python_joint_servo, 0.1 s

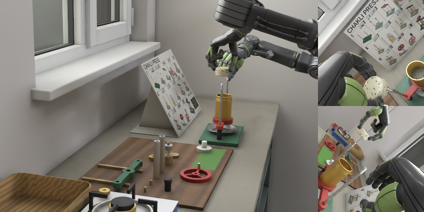R joints 52 27 -34 69 111 -78 -80, 549 -79 206, 11 58 -81, -15 81 56, 30, tips 15 25 124, 21 69 126, 4 69 125, -12 70 122, -28 72 109. L joints 113 44 -102 124 69 -82 87, 454 137 279, 0 1 -100, -100 -8 0, 42, tips 15 -16 124, 23 -73 125, 6 -74 125, -10 -41 64, -21 -39 57. Torso joints 407. Base. Camera -393 1657 588, 57 -78 -25, -80 -60 2
right.servo_j([0.912, 0.466, -0.586, 1.201, 1.944, -1.365, -1.393])
right.gripper.move(0.030)
right.move_thumb(0.015, 0.025, 0.124)
right.move_index(0.021, 0.069, 0.126)
right.move_middle(0.004, 0.069, 0.125)
right.move_ring(-0.012, 0.070, 0.122)
right.move_little(-0.028, 0.072, 0.109)
left.servo_j([1.975, 0.759, -1.777, 2.166, 1.199, -1.425, 1.523])
left.gripper.move(0.042)
left.move_thumb(0.015, -0.016, 0.124)
left.move_index(0.023, -0.073, 0.125)
left.move_middle(0.006, -0.074, 0.125)
left.move_ring(-0.010, -0.041, 0.064)
left.move_little(-0.021, -0.039, 0.057)
torso.move(0.407)
base.move(0.000, 0.000, 0.000)

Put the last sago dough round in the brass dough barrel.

right.move_middle(0.004, 0.070, 0.125)
left.servo_j([1.981, 0.577, -1.743, 2.019, 1.244, -1.429, 1.531])
left.gripper.move(0.038)
left.move_thumb(0.015, -0.019, 0.124)
left.move_index(0.023, -0.072, 0.125)
left.move_middle(0.006, -0.073, 0.124)
